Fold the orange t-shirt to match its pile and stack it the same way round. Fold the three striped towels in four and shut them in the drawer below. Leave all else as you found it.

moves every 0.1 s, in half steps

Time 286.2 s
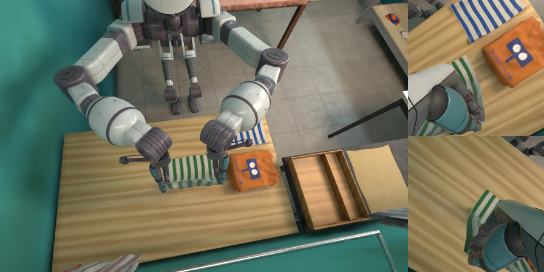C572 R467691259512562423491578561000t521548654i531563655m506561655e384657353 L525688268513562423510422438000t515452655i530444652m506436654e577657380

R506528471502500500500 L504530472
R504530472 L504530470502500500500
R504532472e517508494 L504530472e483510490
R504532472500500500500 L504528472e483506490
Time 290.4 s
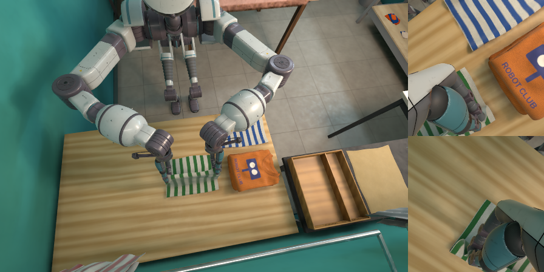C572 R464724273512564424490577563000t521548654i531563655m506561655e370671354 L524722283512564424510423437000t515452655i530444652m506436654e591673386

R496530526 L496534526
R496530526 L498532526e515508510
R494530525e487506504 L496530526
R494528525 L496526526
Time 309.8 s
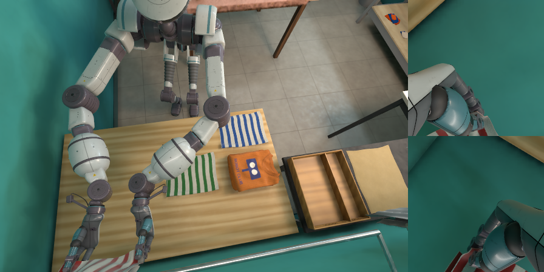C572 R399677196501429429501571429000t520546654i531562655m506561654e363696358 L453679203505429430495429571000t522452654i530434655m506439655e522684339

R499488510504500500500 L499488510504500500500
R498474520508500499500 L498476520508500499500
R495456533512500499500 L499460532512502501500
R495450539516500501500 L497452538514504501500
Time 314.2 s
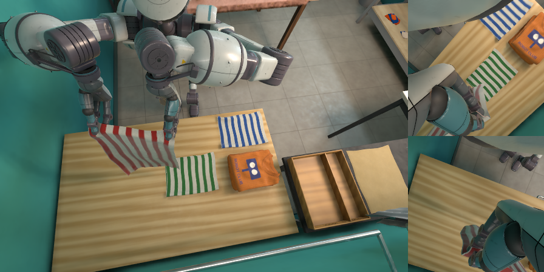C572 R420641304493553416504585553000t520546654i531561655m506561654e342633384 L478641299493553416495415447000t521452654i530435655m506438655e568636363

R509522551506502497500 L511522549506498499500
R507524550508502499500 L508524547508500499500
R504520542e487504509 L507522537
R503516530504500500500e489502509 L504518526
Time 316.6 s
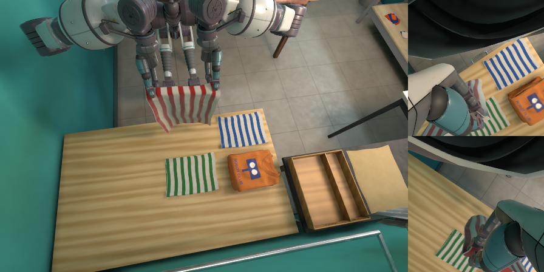C572 R459646340513557419491582556000t519546654i531561655m506561654e360635390 L516646349513557419509418443000t521452654i530435655m506438655e593639425

hold
hold
hold
hold
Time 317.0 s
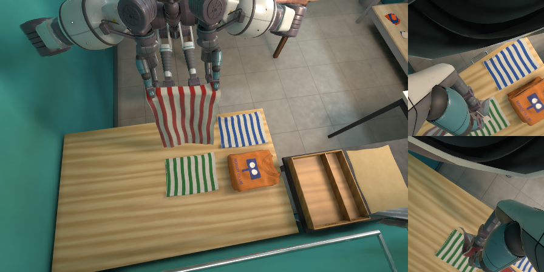C572 R459646340513557419491582556000t519546654i531561655m506561654e360635390 L516646349513558419509418443000t521452654i530435655m506438655e594639425

hold
hold
R497502510 L497502510
R495506521 L495506521
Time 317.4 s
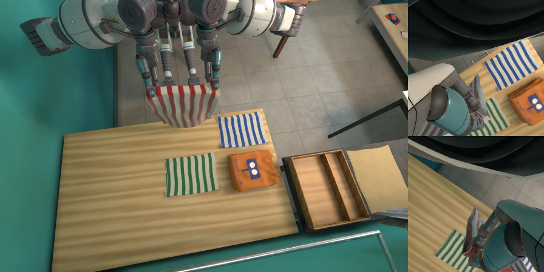C572 R458646341513557419491582556000t519546654i531561655m506561654e360635390 L516646350513558419509418443000t521452654i530435655m506438655e594639425

R491508535502500500500 L491506535502500500500
R489506543 L489506543
R489508545502500500500 L489508545
R487510545e480498513 L489510545502500500500e510496512
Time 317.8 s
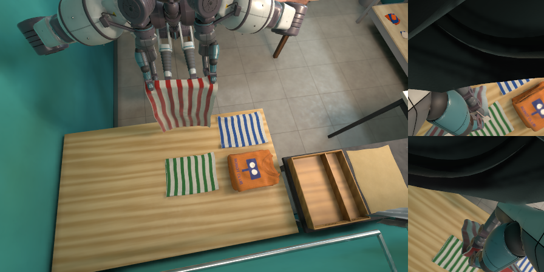C572 R456648349513558419490582557000t519546654i531561655m506561654e357636391 L513648359513558420509418443000t521452654i530435655m506438655e595639427

R487510545504500501500e480496513 L489510545e508494513
R487508545e480498513 L489508547
R489510547e484502510 L489510547504500501500
R489510545e482500511 L489510545
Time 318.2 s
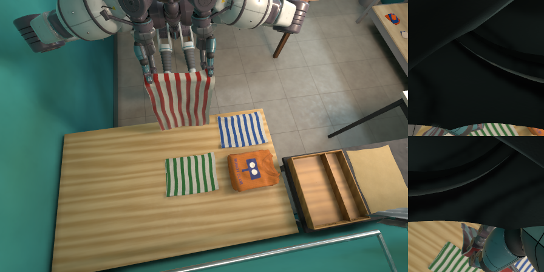C572 R454650359513559420490581558000t519546654i531561655m506561654e353635394 L511650368513559420509419442000t521452654i530435655m506438655e597639429

R489510545504500501500 L489510545
R487508543 L489508543502500500500
R490508537 L490506537
R492506527 L494504527
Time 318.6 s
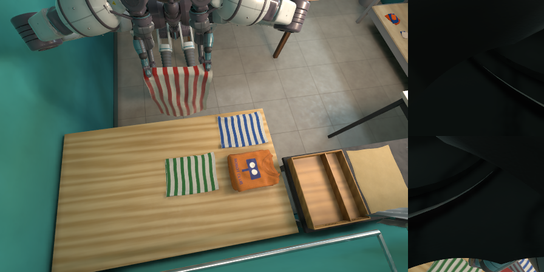C572 R452651367513559421490580559000t519546654i531561655m506561654e350636396 L509651376513559421509420441000t521452654i530435655m506438655e598638430

R496504514 L496502516
hold
hold
hold
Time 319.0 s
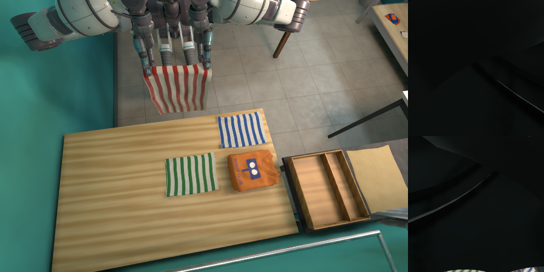C572 R451652368513560421490580559000t519546654i531561655m506561654e349636396 L509652377513560421509420441000t521452654i530435655m506438655e598638430

hold
hold
hold
hold
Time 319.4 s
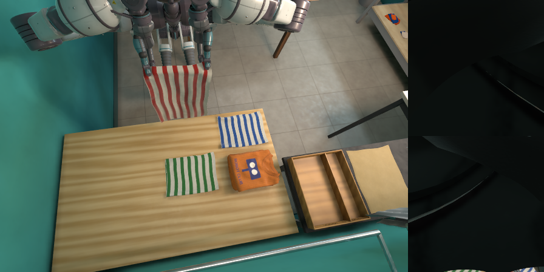C572 R451652368513560421490580559000t519546654i531561655m506561654e350636396 L509652377513560421509420441000t521452654i530435655m506438655e598638430

hold
hold
hold
hold
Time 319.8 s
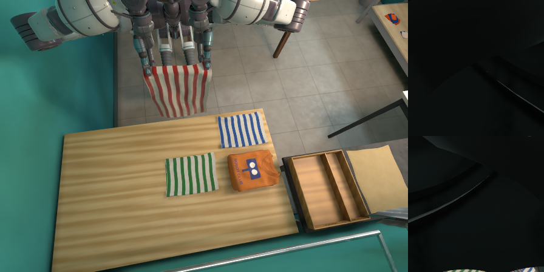C572 R451652368513560421490580559000t519546654i531561655m506561654e350636396 L509652377513560421509420441000t521452654i530435655m506438655e598638430

hold
hold
hold
hold
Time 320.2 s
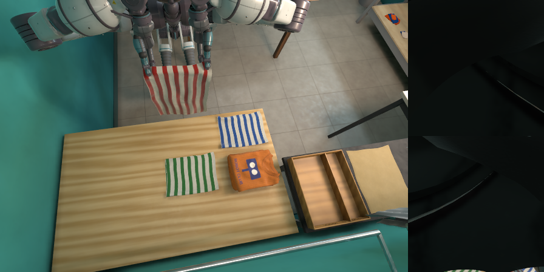C572 R451652368513560421490580559000t519546654i531561655m506561654e350636396 L509652377513560421509420441000t521452654i530435655m506438655e598638430

hold
hold
hold
hold
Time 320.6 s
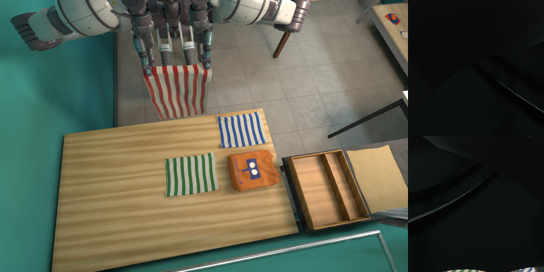C572 R451652368513560421490580559000t519546654i531561655m506561654e350636396 L509652377513560421509420441000t521452654i530435655m506438655e598638430

hold
hold
hold
hold
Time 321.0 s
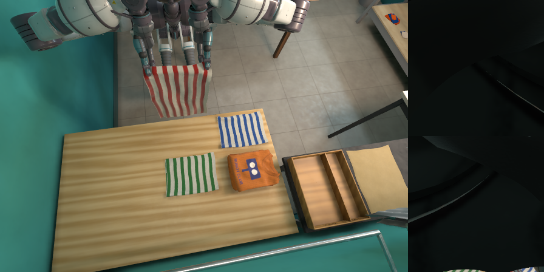C572 R451652368513560421490580559000t519546654i531561655m506561654e350636396 L509652377513560421509420441000t521452654i530435655m506438655e598638430

hold
hold
hold
hold
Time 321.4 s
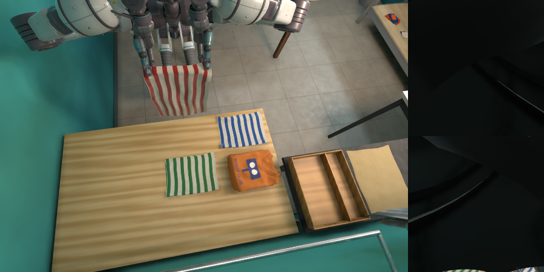C572 R451652368513560421490580559000t519546654i531561655m506561654e350636396 L509652377513560421509420441000t521452654i530435655m506438655e598638430

hold
hold
hold
hold
